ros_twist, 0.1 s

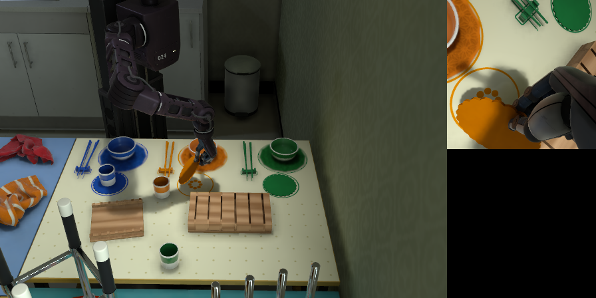R 414 -163 124, -40 -41 -82, 63 52 -57, 0, tips 13 35 104, 20 44 106, 5 44 105, -9 35 47, -18 35 43. Base. Camera 1325 -1107 1177, -51 61 -61, 76 65 1

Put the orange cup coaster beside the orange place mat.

twist: {linear: {x: -0.012, y: 0.035, z: -0.145}, angular: {x: -0.04, y: 0.22, z: -0.14}}
gripper: {position: 0.000}
thumb: {thumb_x: 0.000, thumb_y: 0.000, thumb_z: 0.000}
index: {index_x: 0.000, index_y: 0.000, index_z: 0.000}
middle: {middle_x: 0.000, middle_y: 0.000, middle_z: 0.000}
ring: {ring_x: 0.000, ring_y: 0.000, ring_z: 0.000}
little: {little_x: 0.000, little_y: 0.000, little_z: 0.000}
cmd_vel: {linear: {x: 0.000, y: 0.000}, angular: {z: 0.00}}
